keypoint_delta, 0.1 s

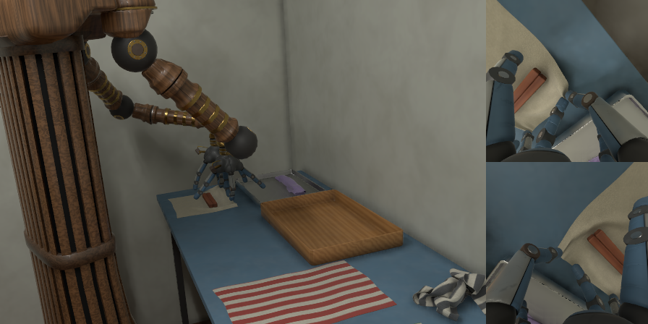R -109 676 1986, 0 100 0, -25 0 97, 33, tips 0 -26 179, 143 0 160, 0 26 179, -146 0 158. L -157 676 2157, 0 100 0, -25 0 97, 0, tips 0 9 180, 116 0 177, 0 -9 180, -115 0 177. Base. Camera 725, -2 26 97, 100 8 0

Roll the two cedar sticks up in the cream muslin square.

R505503500499500505501500496t500500500i504500496m500500500r501500501 L504503502500500499500500499t500476485i501500500m500532477r500500500 B500500500
